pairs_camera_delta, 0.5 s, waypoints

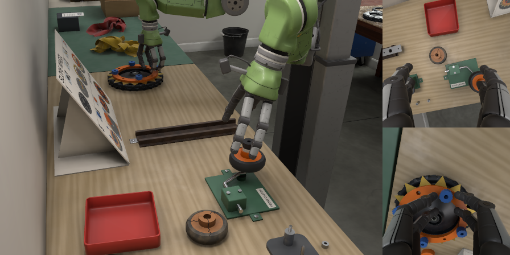R -155 -237 1601, -1 88 48, 67 36 -65, 32, tips 18 -24 147, 18 24 147, -18 23 146, -18 -23 147. L 97 11 832, -32 87 38, -3 -41 91, 126, tips 18 74 147, 18 -74 147, -18 -74 147, -18 74 147. Base. Camera 1438, 1 -88 -48

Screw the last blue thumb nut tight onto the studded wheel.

R: position x=+17 y=+3 z=-5 rotation rx=+0.7 ry=-51.1 rz=-27.7 grip=+1 thumb thumb_x=+0 thumb_y=+0 thumb_z=+0 index index_x=+0 index_y=+1 index_z=+0 middle middle_x=+0 middle_y=+0 middle_z=+0 ring ring_x=+0 ring_y=+0 ring_z=+0 | L: position x=+0 y=+0 z=+0 | base forward=+0 left=+0 turn_left=+0.0
